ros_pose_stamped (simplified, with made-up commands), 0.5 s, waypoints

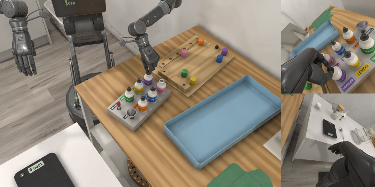R 514 -223 317, 0 0 -100, 100 0 0, 96, tips 15 -12 123, 21 106 124, 4 106 125, -13 107 122, -28 104 102. L 494 287 138, 5 3 -100, -91 -41 -5, 0, tips 14 -36 123, 16 -58 125, 6 -45 63, -11 -43 56, -22 -42 51. Base. Camera 1396 43 1081, -62 14 -77, 22 98 0
right_pose: {position: {x: 0.5143, y: -0.2225, z: 0.3175}, orientation: {x: -0.707, y: -0.707, z: -0.001, w: 0.000}}
right_gripper: {position: 0.0960}
right_thumb: {thumb_x: 0.0150, thumb_y: -0.0120, thumb_z: 0.1231}
right_index: {index_x: 0.0211, index_y: 0.1056, index_z: 0.1242}
right_middle: {middle_x: 0.0040, middle_y: 0.1063, middle_z: 0.1253}
right_ring: {ring_x: -0.0125, ring_y: 0.1067, ring_z: 0.1216}
right_little: {little_x: -0.0281, little_y: 0.1044, little_z: 0.1022}
left_pose: {position: {x: 0.4941, y: 0.2872, z: 0.1380}, orientation: {x: -0.838, y: 0.544, z: -0.012, w: 0.024}}
left_gripper: {position: 0.0005}
left_thumb: {thumb_x: 0.0143, thumb_y: -0.0360, thumb_z: 0.1230}
left_index: {index_x: 0.0158, index_y: -0.0578, index_z: 0.1252}
left_middle: {middle_x: 0.0065, middle_y: -0.0452, middle_z: 0.0633}
left_ring: {ring_x: -0.0105, ring_y: -0.0429, ring_z: 0.0562}
left_little: {little_x: -0.0218, little_y: -0.0417, little_z: 0.0510}
base: {forward: 0.0000, left: 0.0000, turn_left: 0.000}

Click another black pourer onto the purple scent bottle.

right_pose: {position: {x: 0.5192, y: -0.2202, z: 0.3161}, orientation: {x: -0.707, y: -0.707, z: 0.000, w: 0.001}}
left_pose: {position: {x: 0.4927, y: 0.2891, z: 0.1403}, orientation: {x: -0.838, y: 0.545, z: 0.000, w: 0.016}}
left_gripper: {position: 0.0013}
left_thumb: {thumb_x: 0.0144, thumb_y: -0.0349, thumb_z: 0.1231}
left_index: {index_x: 0.0158, index_y: -0.0593, index_z: 0.1254}
left_middle: {middle_x: 0.0064, middle_y: -0.0451, middle_z: 0.0632}
left_ring: {ring_x: -0.0098, ring_y: -0.0424, ring_z: 0.0567}
left_little: {little_x: -0.0214, little_y: -0.0417, little_z: 0.0510}
base: {forward: 0.0004, left: -0.0004, turn_left: -0.001}
